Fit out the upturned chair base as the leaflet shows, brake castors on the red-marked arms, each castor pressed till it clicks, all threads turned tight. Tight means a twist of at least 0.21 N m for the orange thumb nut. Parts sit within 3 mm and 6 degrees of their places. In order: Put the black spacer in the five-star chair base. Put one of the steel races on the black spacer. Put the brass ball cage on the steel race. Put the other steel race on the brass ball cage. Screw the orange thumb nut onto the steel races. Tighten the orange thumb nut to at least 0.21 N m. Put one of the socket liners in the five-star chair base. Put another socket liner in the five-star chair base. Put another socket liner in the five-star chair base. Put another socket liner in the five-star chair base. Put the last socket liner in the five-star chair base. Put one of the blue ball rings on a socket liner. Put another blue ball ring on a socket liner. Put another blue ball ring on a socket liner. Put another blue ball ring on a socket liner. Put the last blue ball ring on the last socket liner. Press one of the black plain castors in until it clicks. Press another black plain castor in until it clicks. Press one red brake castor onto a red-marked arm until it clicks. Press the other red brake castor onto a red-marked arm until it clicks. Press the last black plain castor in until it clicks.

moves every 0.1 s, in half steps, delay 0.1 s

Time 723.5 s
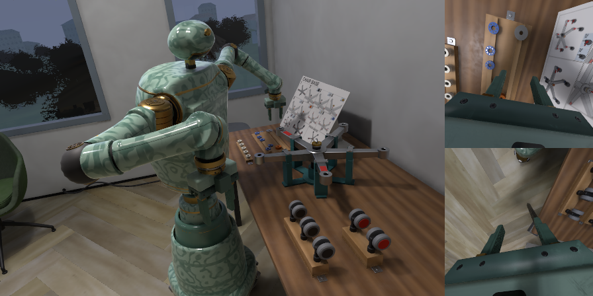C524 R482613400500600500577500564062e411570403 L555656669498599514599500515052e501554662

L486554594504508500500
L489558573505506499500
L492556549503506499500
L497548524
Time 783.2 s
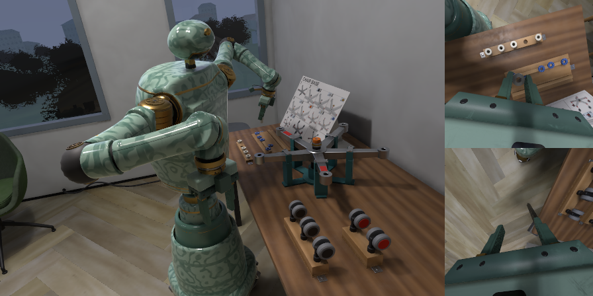C524 R482613400500600500577500564062e411570403 L534634626468594510529499596025e504546659

L562446432497476501500
L568462426500476500500e574548493
L567486424500476500500
L563508426498476499500
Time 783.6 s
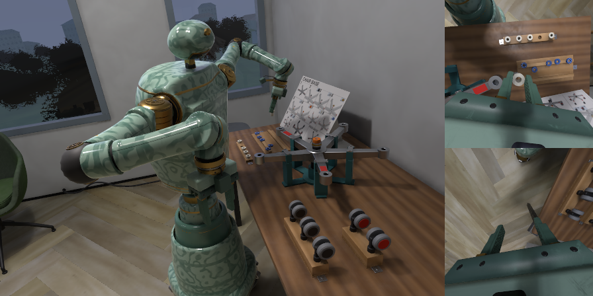C524 R482613400500600500577500564062e411569403 L546624614466594505514500599025e514551658

L547528442498482499500
L528540461498488499500
L514540480
L506532494
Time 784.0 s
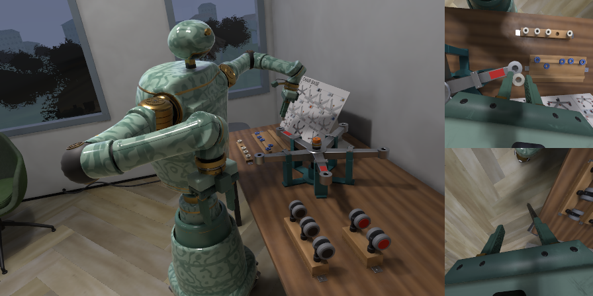C524 R482613400500600500577500564062e411569403 L556630601466594500501500600025e527568654

L501518498
L498508499
hold
hold
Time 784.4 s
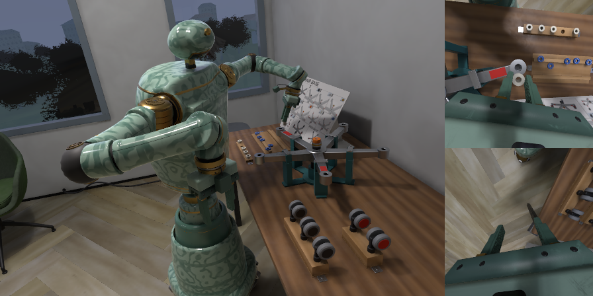C524 R482613400500600500577500564062e411569403 L556634601466594500501500600025e528569654

hold
L497500501
L494502499
L489504498
L488504500
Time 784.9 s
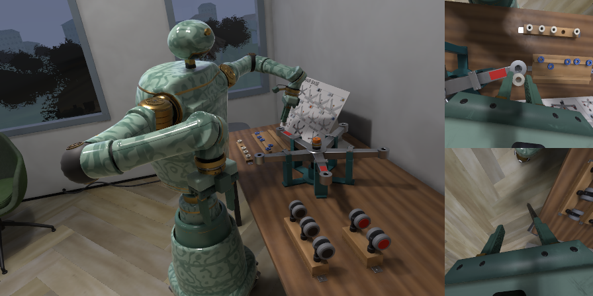C524 R482613400500600500577500564062e411569403 L555634600466594500501500600025e527569654

L488504500
L489504498
L489506498
L489506498
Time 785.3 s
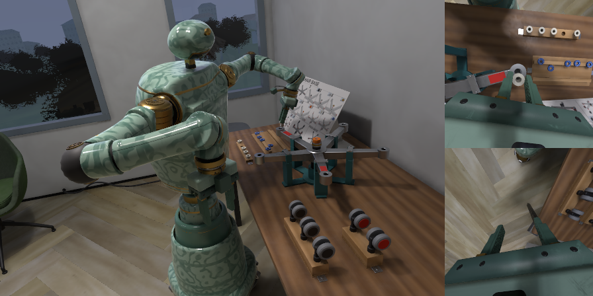C524 R482613400500600500577500564062e411569403 L553635600466594500501500600025e527567655

L488504500
L488504500
L491506499
L497508498
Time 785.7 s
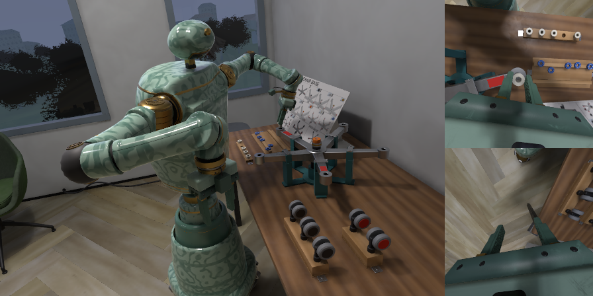C524 R482613400500600500577500564062e411569403 L551637600466594500501500600025e526566655

L498510499
L500512500
L500512500
L500510500
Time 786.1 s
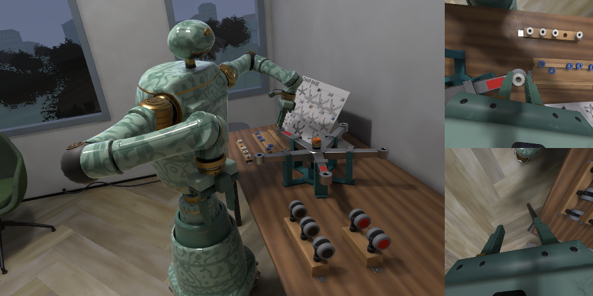C524 R482613400500600500577500564062e411569403 L550639600466594500501500600025e526567655

L500510500
L500512500
L500512500
L500510500
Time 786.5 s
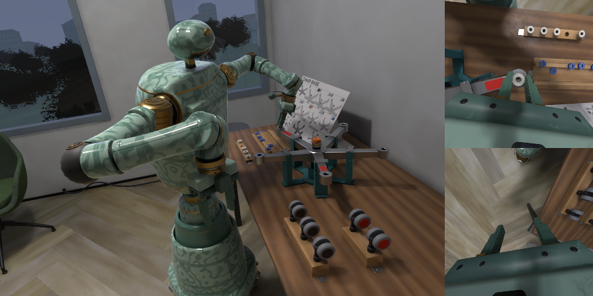C524 R482613400500600500577500564062e411569403 L550642600466594500501500600025e527568655

L500506500
hold
hold
L500500500
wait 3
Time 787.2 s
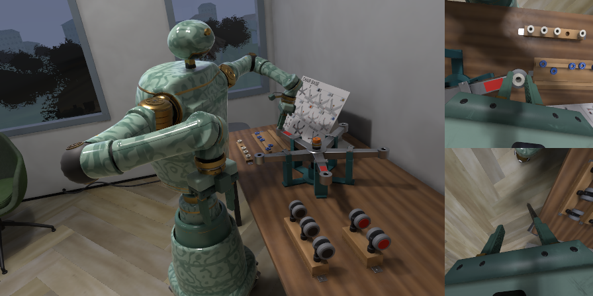C524 R482613400500600500577500564062e411569403 L550642600466594500501500600025e527568655

L500500500500500500513
hold
hold
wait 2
L499490502
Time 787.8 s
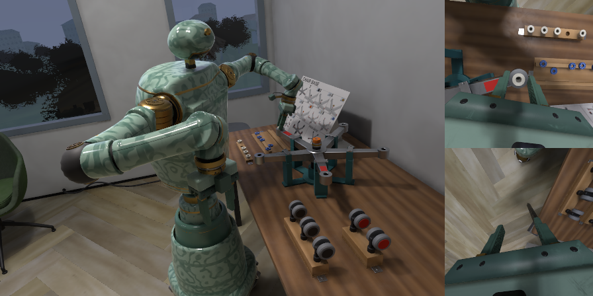C524 R482613400500600500577500564062e411569403 L550642600466594500501500600038e527569655

L496476502
L485464514500498500500
L466456533
L448462555
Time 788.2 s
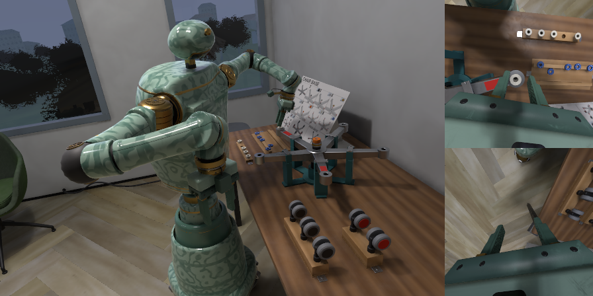C524 R482613400500600500577500564062e411569403 L549637602466594500500500600038e525564655

L432476571499498502500
L427496580499496502500e412418503
L426516581e417448502
L427532580502496501500e427466501
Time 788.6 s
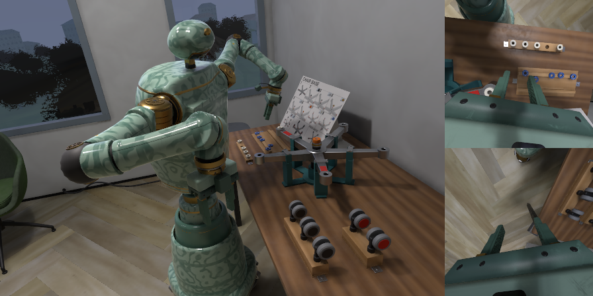C524 R482613399500600500577500564062e411569403 L535634617466594499498501600038e509544657

L429542576
L431546575500496500500
L431548575
L431548575502498501500e458502503
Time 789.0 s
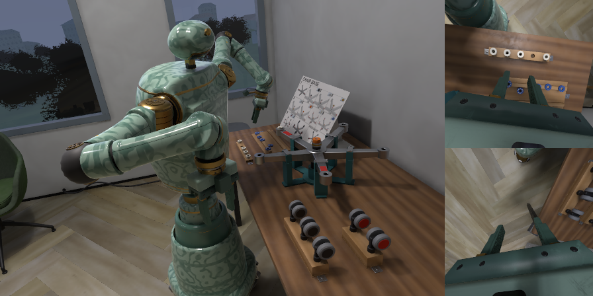C524 R482613400500600500577500564062e411570403 L520643633466594498495501600038e496538657

L432552574502498501500e464510506
L434558570502496501500e476518509
L438566568e486526512
L451570555500498500500
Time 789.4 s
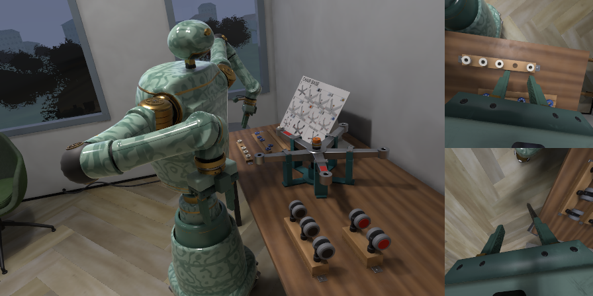C524 R482613400500600500577500564062e411569403 L506654649466594497493501600038e489540658

L466570538501498498500
L482560522
L492544509
L499528502
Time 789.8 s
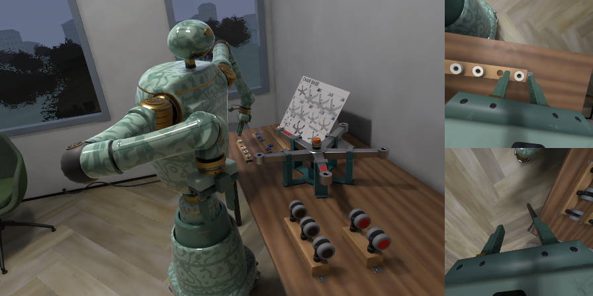C524 R482613400500600500577500564062e411569403 L500668656466594497492500600038e491549661

L500512500
hold
L500500500
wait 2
L500502500
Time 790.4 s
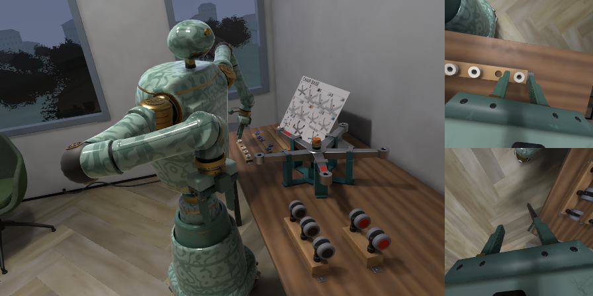C524 R482613400500600500577500564062e411569403 L500671656466594497492500600038e494551662

L498512503e501514503
L496526507
L497530505
L499528502
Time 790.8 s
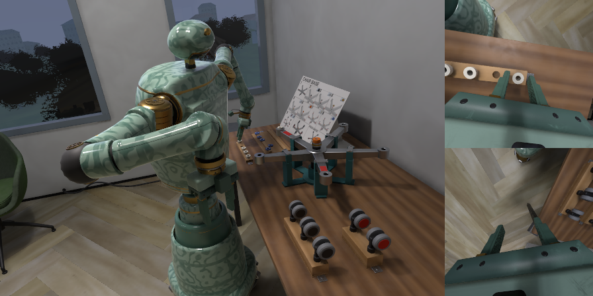C524 R482613400500600500577500564062e411569403 L499675657466594497492500600038e495554663

L502518501
L500506500500498500500
L500500500
hold
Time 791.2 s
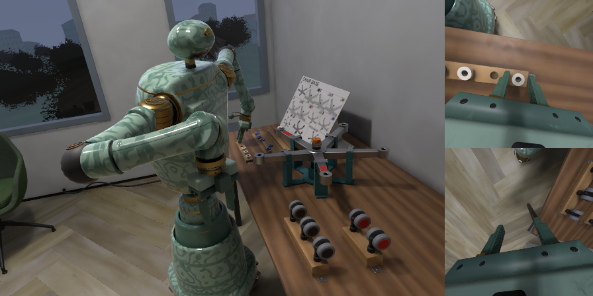C524 R482613400500600500577500564062e411569403 L499678657466594497492500600038e498557663

L500500500
L500500500500500500462
hold
hold
hold
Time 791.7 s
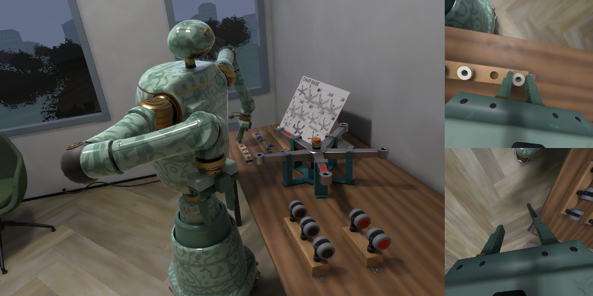C524 R482613400500600500577500564062e411569403 L499678657466594497491500600025e498557663

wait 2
L500482500
L500464500500502500500
L504448498500504500500e466464494
L511442493500508500500e467462492
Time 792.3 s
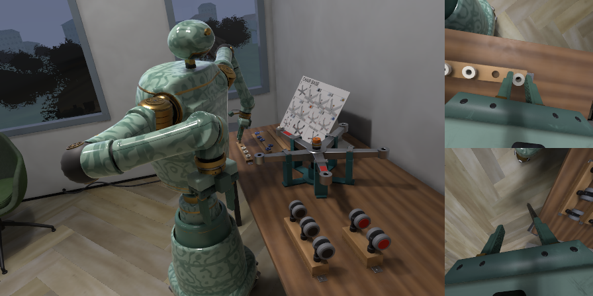C524 R482613400500600500577500564062e411569403 L500671657466594498493500600025e493552662

L530438481499516502500e482464491
L552438471499524502500e501470491
L570440461500530500500e514480492
L579444454500530500500e525490494
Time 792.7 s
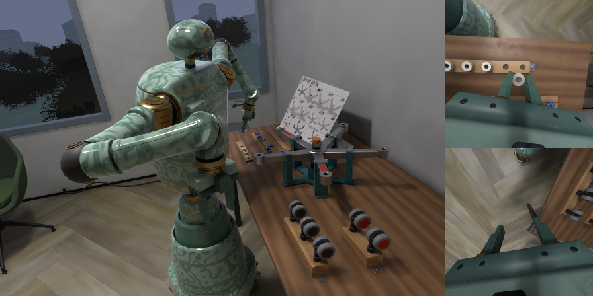C524 R482613400500600500577500564062e411569403 L508660652466594502506500600025e491546661

L585450451500530500500e536502498
L589456449500532500500e547512500
L590460447500532500500e553522501
L590464447500530500500e556532501
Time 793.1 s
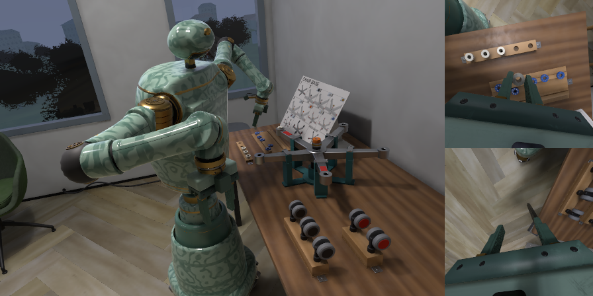C524 R482613400500600500577500564062e411569403 L525650642467594510528500596025e498546660

L593466446500530500500
L595470447500532500500
L595470447500532500500
L596470446500530500500
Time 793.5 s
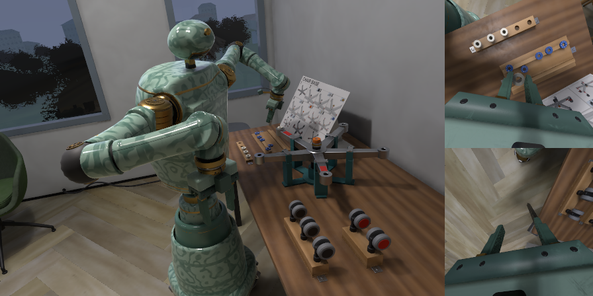C524 R482613400500600500577500564062e411569403 L545643631470594517549500587025e510553659

L595466447500530500500
L594462449498532499500
L593458451499532497500
L593456451501530498500
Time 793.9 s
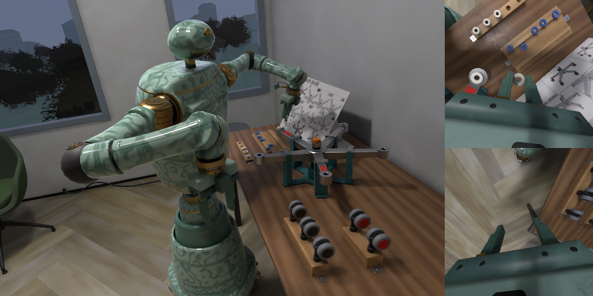C524 R482613400500600500577500564062e411569403 L566634618475594523569501572025e528570654

L594456449501530498500e577570446
L595460447501532498500e581540435
L597466447501532498500e580516429
L599474448501532498500e576502424
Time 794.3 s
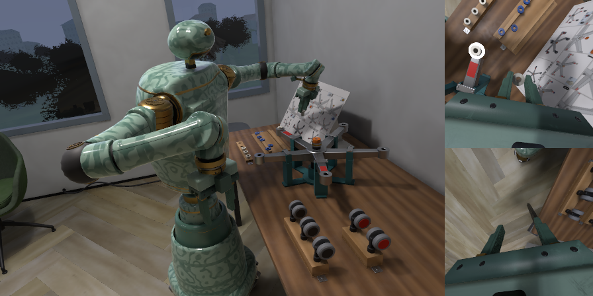C524 R482613400500600500577500564062e411570403 L583627609480594527582501558025e540579645

L600484446501532498500e572496419
L601492444501532498500e566498414
L601502444499532497500e558502411
L600508446499532497500e553504404
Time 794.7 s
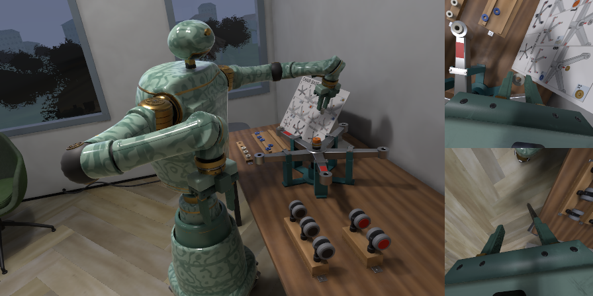C524 R482613400500600500577500564062e411570403 L604625598485594531592501539025e554579628

L593514451499530497500e542504406
L581518455500526496500e533508410
L560522466500520496500
L539526477
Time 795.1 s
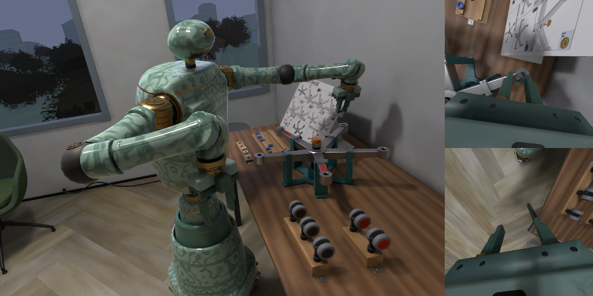C524 R482613399500600500577500564062e411569403 L622628588492594533598501520025e563580608

L521528489501504498500
L508526495501502498500
L501518498
L500508500
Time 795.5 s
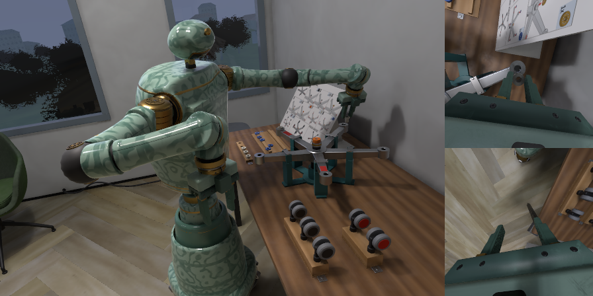C524 R482613400500600500577500564062e411569403 L626634586494594534599500517025e565583600

L498502499
hold
hold
hold
L498500503
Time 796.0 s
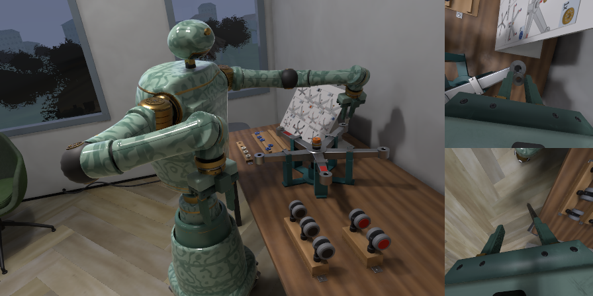C524 R482613400500600500577500564062e411569403 L626634585494594534599500517025e565584600

L498502508
L497502510
L496504511
L494504510
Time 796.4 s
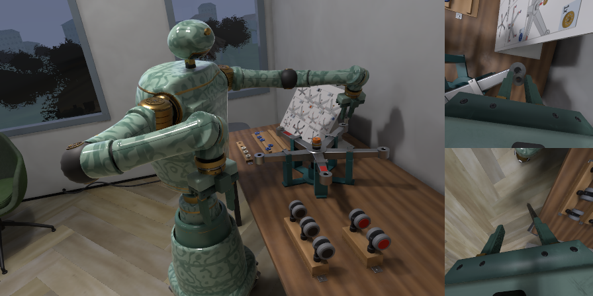C524 R482613400500600500577500564062e411569403 L625635587494594534599500517025e564584602

L494504510
L496504511
L496504511
L495504509
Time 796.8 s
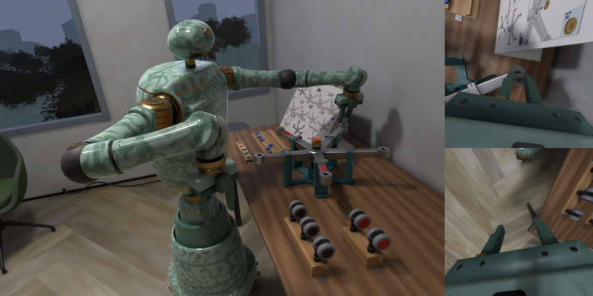C524 R482613400500600500577500564062e411569403 L624636589494594534599500517025e564585605

L496506507
L498508503
L499510502
L500512500
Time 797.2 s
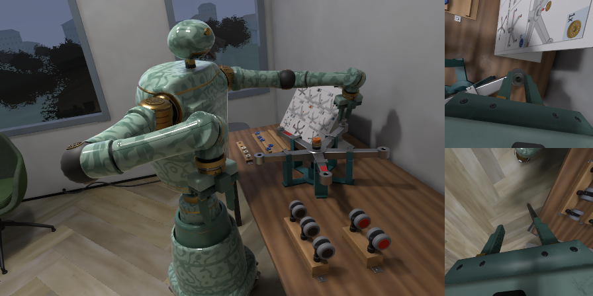C524 R482613400500600500577500564062e411569403 L624638590494594534599500517025e563586606

L500512500
L500510500
L500510500
L500510500
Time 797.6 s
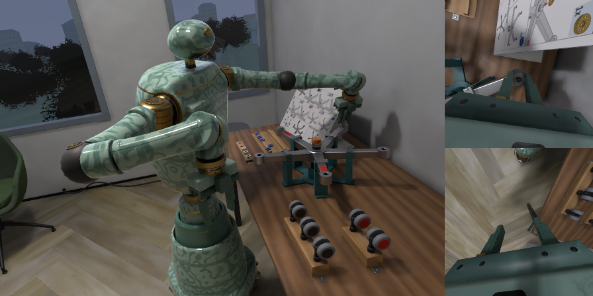C524 R482613400500600500577500564062e411569403 L624640590494594534599500517025e563587605

L500510500
L498510499
hold
hold
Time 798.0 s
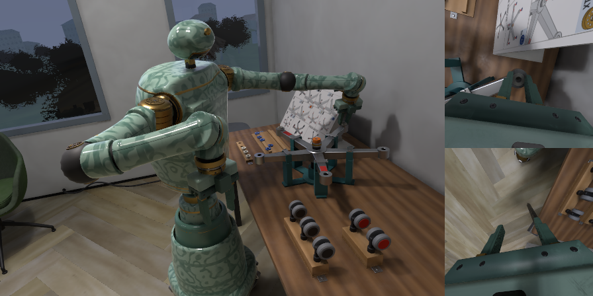C524 R482613400500600500577500564062e411569403 L624642590494594534599500517025e563588605

hold
L499502502500500500513
hold
hold
L500500500
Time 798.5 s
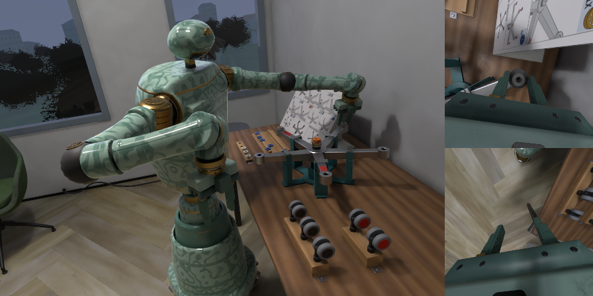C524 R482613400500600500577500564062e411569403 L624643590494594534599500517038e563588605

L498492499
L497480501500498500500
L486470508500494500500
L467466515500486500500
L446466524498476499500
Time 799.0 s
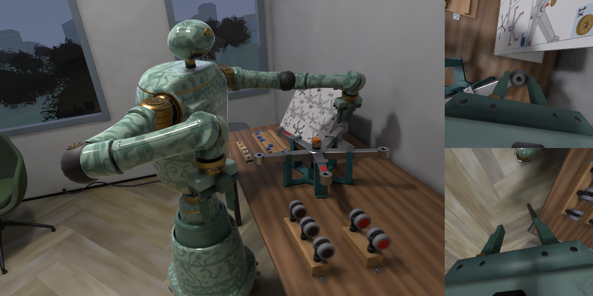C524 R482613399500600500577500564062e411569403 L622638591493594534598500520038e562586609

L425466532498470499500
L406470539499466502500
L397476543501462503500
L394488544501460503500
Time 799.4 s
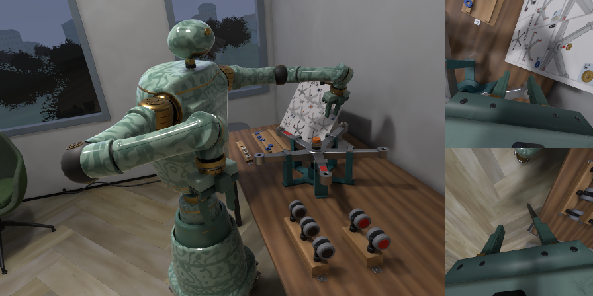C524 R482613400500600500577500564062e411569403 L609633597488594531593499537038e557581623

L394500544498460503500
L394512544498460503500
L396522545498460503500
L397528543500460504500
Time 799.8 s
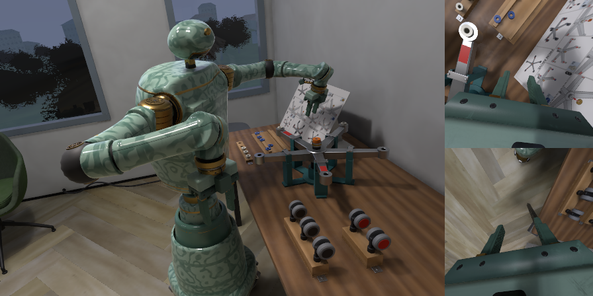C524 R482613400500600500577500564062e411569403 L587632606480594527579499562038e545576640

L398532541501460503500
L399534540499460502500
L397532539499462502500
L395528535499462502500
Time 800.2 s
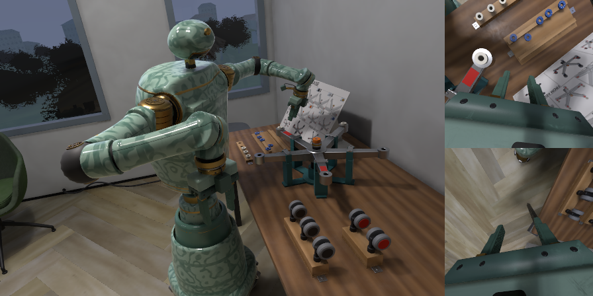C524 R482613400500600500577500564062e411569403 L566639615473594520558499581038e530572653

L395526530499460502500
L395528528499460502500e414466530
L394530525499462502500e417470522
L396536522499462502500e420470517
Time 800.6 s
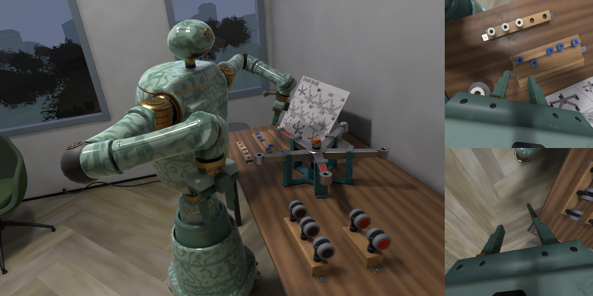C524 R482613400500600500577500564062e411569403 L545644622468594512534500594038e513565661

L399540521499462502500e427472510
L403546518500462500500e428478508
L404548517498462499500e433482502
L409550515498462499500e439488501
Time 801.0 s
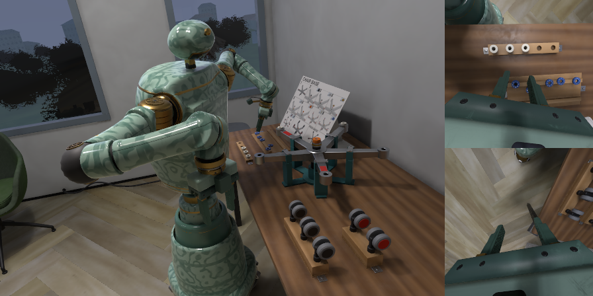C524 R482613400500600500577500564062e411569403 L524653626466594503507500600038e497560663

L419550514500466500500e451494501
L434546512500474500500e468502499
L455538508499484502500e483506501
L474534505500492500500
